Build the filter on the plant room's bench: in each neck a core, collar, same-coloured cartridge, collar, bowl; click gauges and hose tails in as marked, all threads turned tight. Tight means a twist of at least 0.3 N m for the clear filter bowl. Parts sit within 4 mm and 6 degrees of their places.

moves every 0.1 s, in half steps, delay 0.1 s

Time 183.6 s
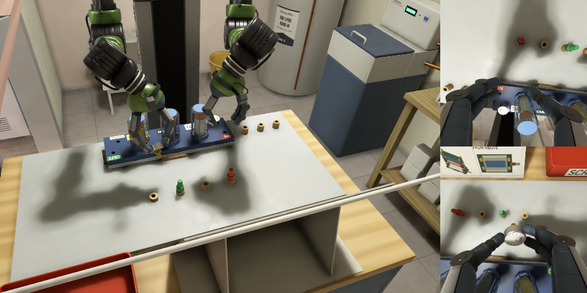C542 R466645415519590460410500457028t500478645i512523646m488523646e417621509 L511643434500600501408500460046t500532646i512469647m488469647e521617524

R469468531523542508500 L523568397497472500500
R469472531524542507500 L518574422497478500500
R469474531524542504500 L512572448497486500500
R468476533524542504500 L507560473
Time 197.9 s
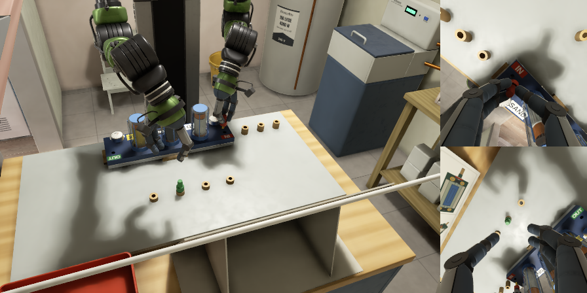C542 R476641402500600500411500546046t500468646i512531647m488531647e429612486 L510657460500600500451500413005t500510645i512488647m488488647e519623559

R509512503500484500500t500506500i500495500m500494500 L500504497513500493500
R513522504500478500500t500505500i500495500m500494500 L501506496517500489500
R517534503500470500500t500502500i500499500m500498500 L501508496518500487500
R520544503499466499500t500506498i500496499m500496499 L501508496517500489500
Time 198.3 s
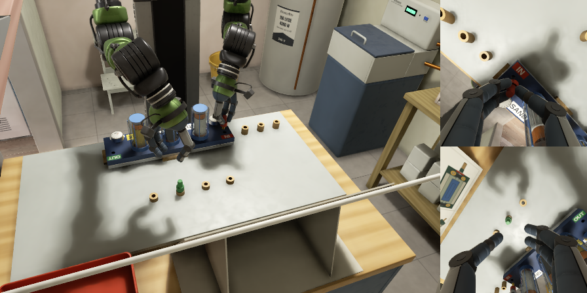C542 R478643402500600500408500539033t500475646i512525647m488525647e429612485 L511658460504600506451507413005t500510645i512488647m488488647e519623555

R523552503499464499500t500502499i500499499m500498499 L501510499
R521558504499464499500t500505499i500496499m500496499 L501512501506500497500
R518560504500470500500t500500501i500500501m500499500 L501512501
R513558504500478500500t500503500i500498500m500497500 L500512503
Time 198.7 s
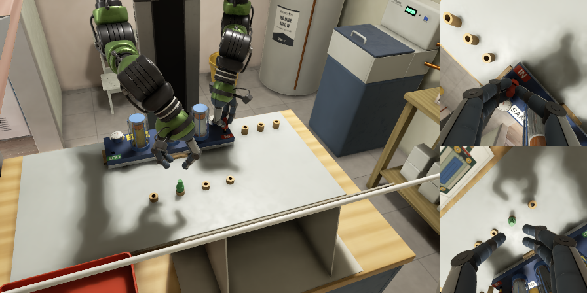C542 R481652402500600500402500519026t500479645i512523646m488521646e430611484 L511660459509599514452517414005t500510645i512488647m488488647e519623550

R506546503500486500500t500497501i500500501m500501501 L500512503
R503532503 L500512503
R501516501
Rt500499500m500501500
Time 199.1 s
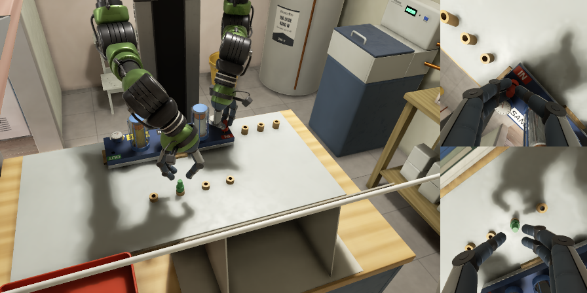C542 R483661402500600500400500509027t500478646i512522647m488521647e431611483 L511662459509599514452517414005t500510645i512488647m488488647e519623551

hold
hold
hold
L499504501t500495498i500506497m500506498
L499510501t500494498i500507497
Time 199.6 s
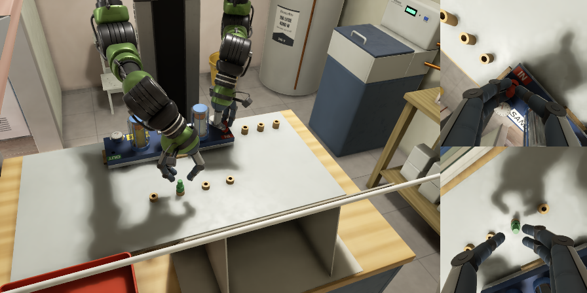C542 R483662402500600500400500509027t500477646i512522647m488521647e431611483 L511663459509599514452517414005t500510645i512488647m488488647e519623551

L500514503
L500514503
L501516504
L500522506
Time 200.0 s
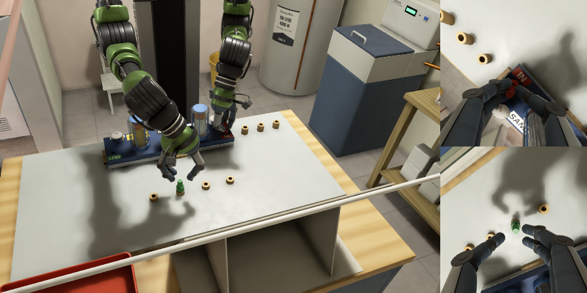C542 R483661402500600500400500509027t500477646i512522647m488521647e431611483 L511664459509599514452516414004t500510645i512488647m488488647e519623551

R499500501 L501526507
L501532507
L503534508
L501536510t500497499i500507498
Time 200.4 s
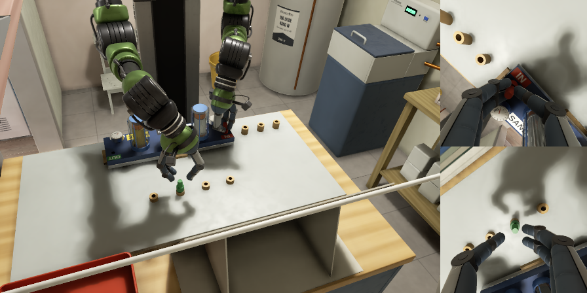C542 R483661403500600500400500509027t500477646i512522647m488521647e431610483 L511665459509599513452516414004t500508643i512487647m488486647e519623551

L503536511t500499500i500506498m500506498
hold
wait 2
L501522510
L501512507
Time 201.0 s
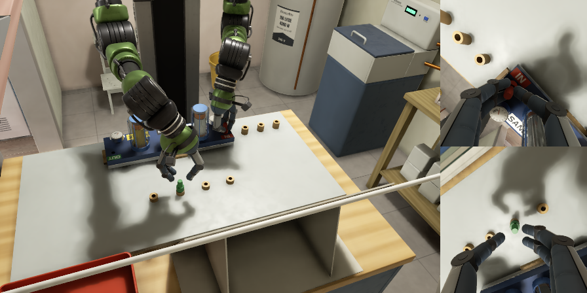C542 R483662403500600500400500509027t500477646i512522647m488521647e431610483 L511666459509599513452516414004t500507642i512487646m488486646e519623551

L501502507
L500496506
L500494506
L499492504
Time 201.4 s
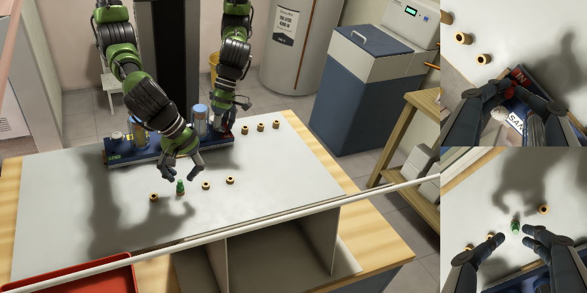C542 R483662402500600500400500509027t500477646i512522647m488521647e431611483 L511665459509599514452517414004t500509643i512488647m488487647e519623551

hold
Lt500494498
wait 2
R500516503t500505500i500494500m500495500 L499498504t500497499i500503499m500503499
R499532504 Lt500501500i500501500m500501500
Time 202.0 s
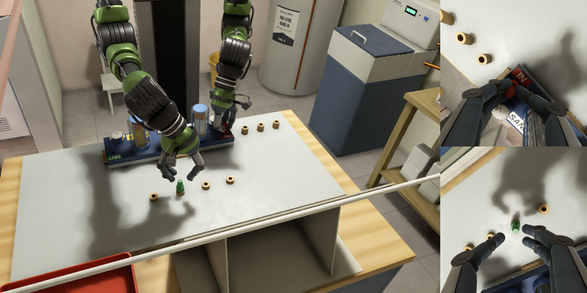C542 R483662402500600500400500509027t500477646i512522647m488521647e431611483 L511664459509599514452517414004t500509644i512488647m488487647e519623551

R499542504t500505500i500494500m500495500 Lt500502500i500498500m500498500
R497536503t500505500i500494500m500495500 L500496503t500503500i500497500m500497500
R499524501t500505500i500494500m500495500 L499488501t500504500i500495500m500495500
Rt500505500i500494500m500495500 L501476501t500509500i500492500m500492500
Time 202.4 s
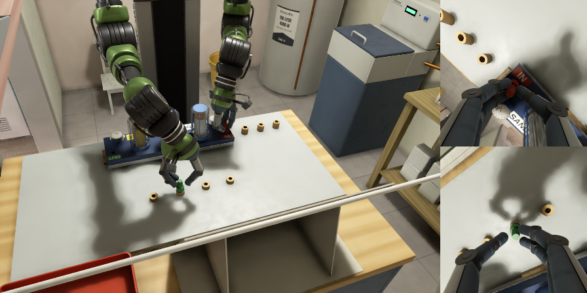C542 R483667403500600500400500509015t500483646i512515647m488516647e431611484 L511664459509599514452517414008t500512645i512487647m488486647e519623551

Rt500505500i500494500m500494500 L507456501497500500500t500517501i500485500m500485500
Rt500505500i500494500m500494500 L517436503494502503500t500523501i500479500m500479500
Rt500500499i500499499m500497500 L535422507490504507500t500520501i500481500m500481500
Rt500504498i500495497m500497498 L550418510485504510500t500513500
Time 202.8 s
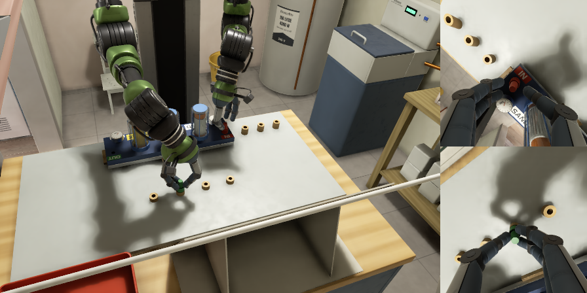C542 R483669402500600500400500509006t500488646i512511648m488511647e431611484 L512658459508599513451515414039t500528646i512473647m488472647e519623551

Rt500507497i500493497m500495497 L557426511483504511500
Ri500493497 L552438510485504510500
R500496503 L540456508489504506500
R500494503 L525472506493502504500
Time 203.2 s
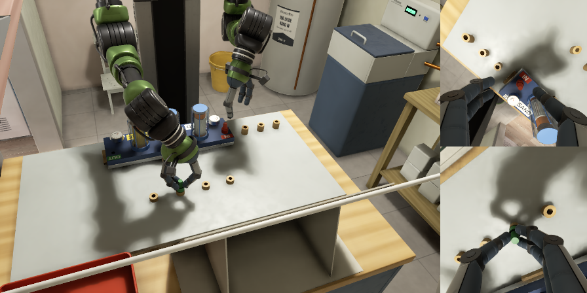C542 R483669402500600500400500509006t500488645i512511647m488511647e431611484 L521645460502600504449504414063t500541646i512461647m488460647e519623552

R500484503 L513486504
R497474503
R482460513500502500500
R461452526500504500500
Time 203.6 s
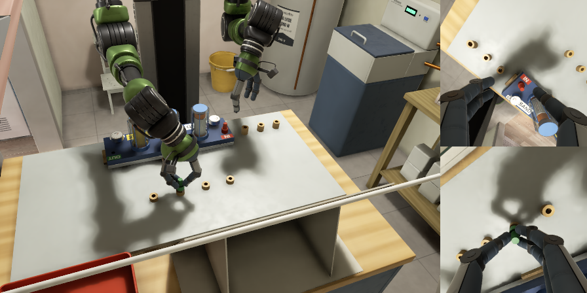C542 R483667403500600500400500509006t500488645i512511647m488511647e431611484 L524642461500600500448500415064t500541646i512461647m488460647e519623552

R431458541500508500500
R408470556500510500500
R394482564500512500500
R389488567500514500500
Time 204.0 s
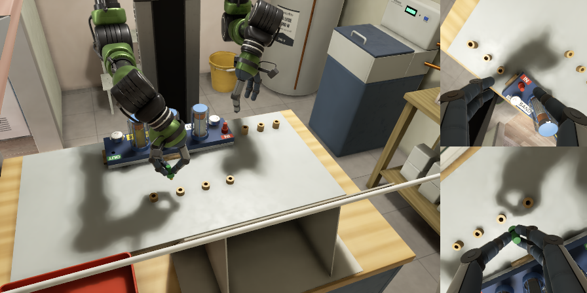C542 R471660410500600499401500513005t500489645i512511647m488511647e423617495 L524642461500600501448500415064t500541646i512461647m488460647e519623552

R387492569501516501500
R389494567501516501500
R392494567501518501500
R397492564501518501500
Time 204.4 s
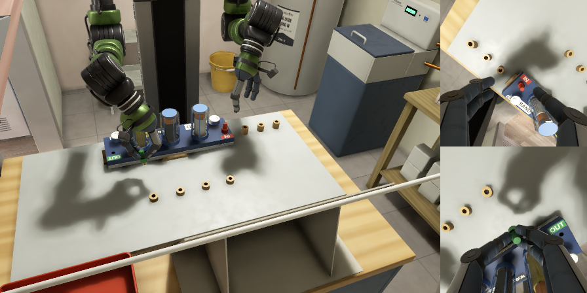C542 R454659420500600500402500521004t500489645i512511647m488511647e417621506 L524641461500600501448500415064t500541646i512461647m488460647e519623552

R410494557501518501500
R425494547500514500500
R446496534500510500500
R463496523501508501500
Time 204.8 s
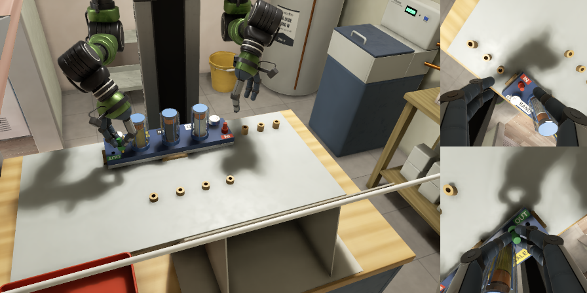C542 R438657429501600500405501531004t500489645i512511647m488511647e413623518 L524641461500600501448500415064t500541646i512461647m488460647e519623552

R482498513
hold
hold
hold
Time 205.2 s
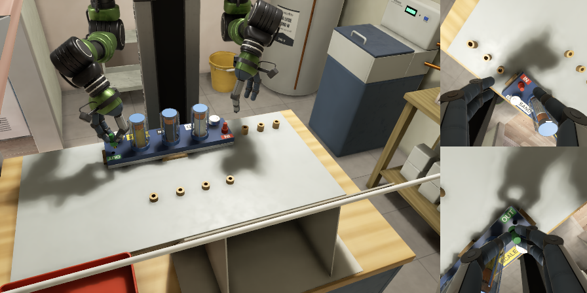C542 R433657432500600500406500535004t500489645i512511647m488511647e413623522 L524642461500600501448501415064t500541646i512461647m488460647e519623552

hold
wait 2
R500500500500500503500
R499502499501500507500
R500504497504500513500
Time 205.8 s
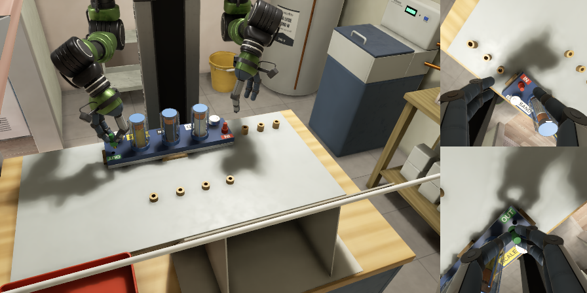C542 R433657432499600501406499535004t500489645i512511647m488510646e413623521 L524642461500600501448501415064t500541646i512461647m488460647e519623552

R500504494507500518500
R500504494509500520500
R501506496509500517500
R500508497506500511500
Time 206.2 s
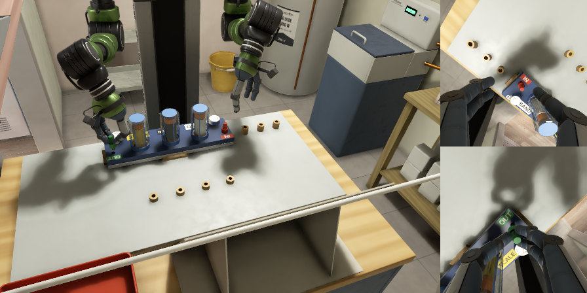C542 R433658431489599505407488534004t500489645i512511647m488510646e413623518 L524642461500600501448501415064t500541646i512461647m488460647e519623552

R500510500
R499512501
R499512501
R500512503
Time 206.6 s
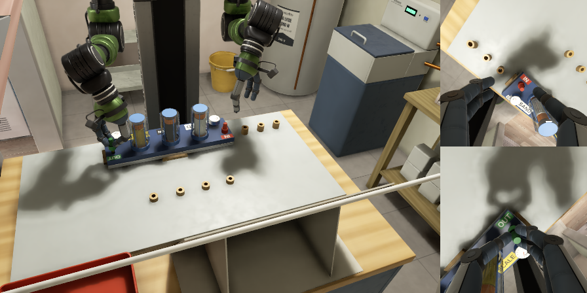C542 R433660430485599507407484534004t500489645i512511647m488510646e414622516 L524642461500600501448501415064t500541646i512461647m488460647e519623552

R500512503
hold
hold
hold
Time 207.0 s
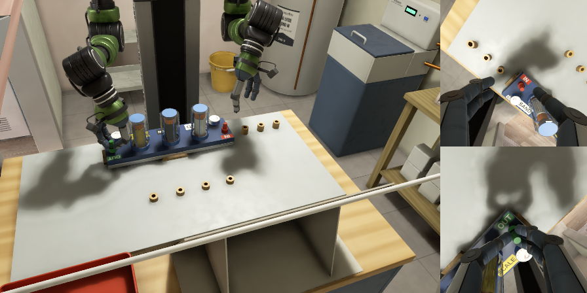C542 R433662430485599507407484534004t500489645i512511647m488510646e414622517 L524642461500600501448501415064t500541646i512461647m488460647e519623552

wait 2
R499504501t500506497i500492496
R499510501t500507497
R500514503
R500514503i500491497
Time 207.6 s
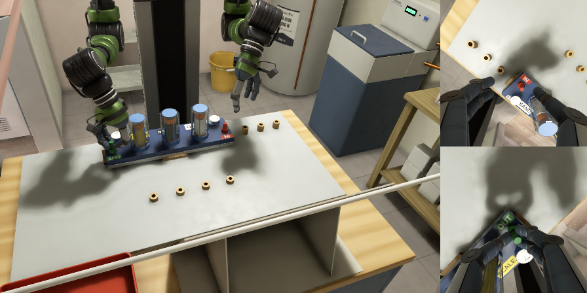C542 R433663430485599507407484534004t500490645i512511647m488510646e414622517 L524642461500600501448500415064t500541646i512461647m488460647e519623552

R500516503
R499522504
R499526504
R497530506
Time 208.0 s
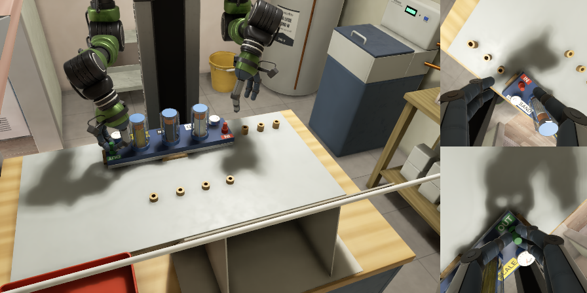C542 R433664430485599506407484534003t500491644i512512647m488511647e414622517 L524641461500600500448500415064t500541646i512461647m488460647e519623552

R496532507501500501500
R496534507
R496534507t500502500i500492497
hold
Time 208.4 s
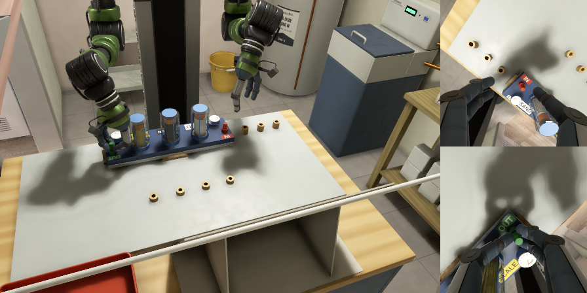C542 R433665430484599505407484534003t500492643i512513647m488512647e414622517 L524641461500600500448500415064t500541646i512461647m488460647e519623552

R493534507
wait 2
R494522506
R496510504
R494502503
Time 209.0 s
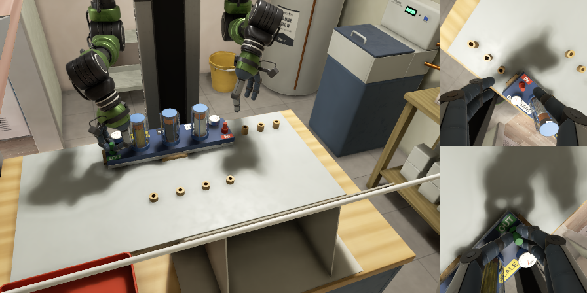C542 R433665430484599505407483534004t500492643i512513647m488512647e414622517 L525642461500600500448500415064t500541646i512461647m488460647e519623552

R496494501
R497492503
R497492503i500493498m500495498
hold
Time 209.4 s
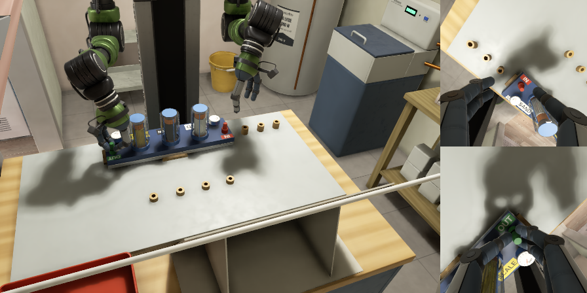C542 R433664430485599507407483534004t500490644i512511647m488511647e414623517 L524642460500600501448501415064t500541646i512461647m488460647e519623552

R499494501t500506498
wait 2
Rt500504499i500497499m500498499
R500498503t500500499i500500499m500499500
Rt500498500i500502500m500502500
R500496503t500497500i500503500m500503500
R499486501t500496500i500504500m500505500
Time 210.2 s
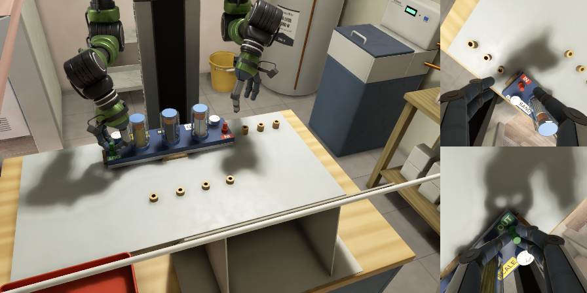C542 R433664430485599506407483534007t500487645i512512647m488511647e414622517 L524641461500600501448500415064t500541646i512461647m488460647e519623552

R500472500t500492500i500509500m500508500
R497448492499506496500t500484501i500516500m500515500
R493428482497514492500t500483501i500518500m500518500
R486420466493524487500t500487500
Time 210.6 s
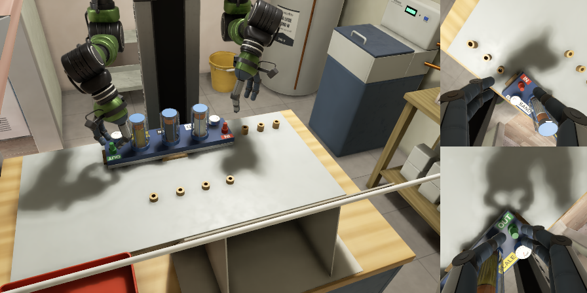C542 R433658430486599506408485536030t500476646i512524647m488522647e414622516 L524642461500600501448501415064t500541646i512461647m488460647e519623552

R481422456490530485500
R483434455489530483500
R486446460490526485500i500500499m500501500
R489462472493520490500
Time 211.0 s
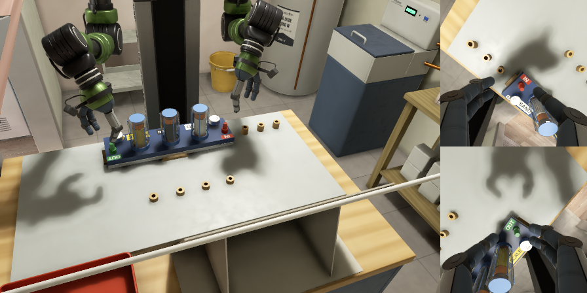C542 R430646422496600502414495551050t500466645i512533647m488533647e413622510 L524642461500600501448501415064t500541646i512461647m488460647e519623552

R493474482494514494500
hold
hold
hold
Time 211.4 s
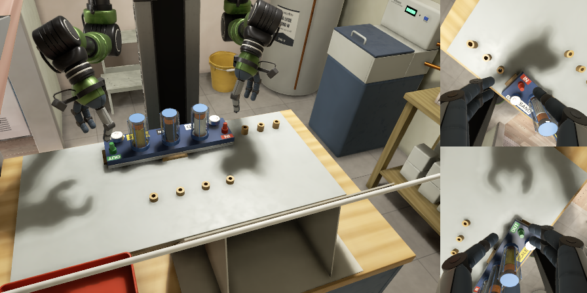C542 R429641418500600500418500558050t500466645i512532646m488533647e413621508 L524642461500600501448501415064t500541646i512461647m488460647e519623552

hold
hold
hold
hold
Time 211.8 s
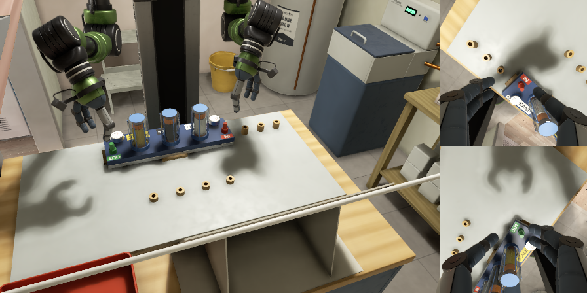C542 R429641418500600499418500558050t500466645i512533646m488533647e413621508 L524642461500600501448501415064t500541646i512461647m488460647e519623552

hold
hold
hold
hold
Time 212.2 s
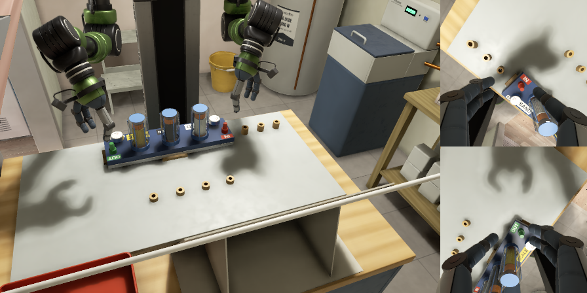C542 R429641419500600499418500558050t500466645i512533646m488533647e413621508 L524642461500600501448501415064t500541646i512461647m488460647e519623552

done
